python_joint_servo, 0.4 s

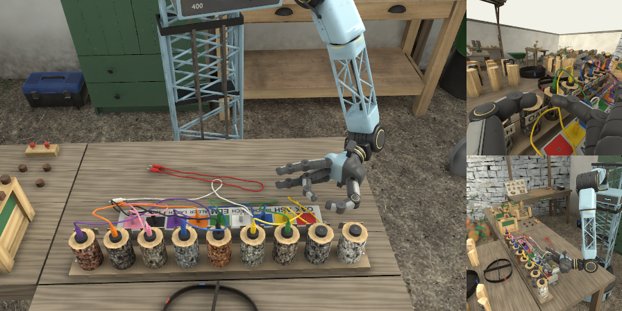R joints -19 81 12 81 72 -91 69, 842 93 964, 60 -79 -8, -80 -61 0, 22, tips 0 -24 158, 30 125 157, 0 21 160, -30 127 155. Torso joints 722. Camera 1418 -291 1751, -70 19 -69, 28 96 -1
arm.servo_j([-0.323, 1.406, 0.205, 1.419, 1.258, -1.585, 1.205])
arm.gripper.move(0.022)
arm.move_thumb(0.000, -0.024, 0.158)
arm.move_index(0.030, 0.125, 0.157)
arm.move_middle(0.000, 0.021, 0.160)
arm.move_ring(-0.030, 0.127, 0.155)
torso.move(0.722)

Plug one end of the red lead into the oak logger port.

arm.servo_j([-0.196, 1.231, 0.252, 1.819, 1.228, -1.460, 1.332])
arm.move_index(0.030, 0.125, 0.156)
arm.move_ring(-0.030, 0.125, 0.157)
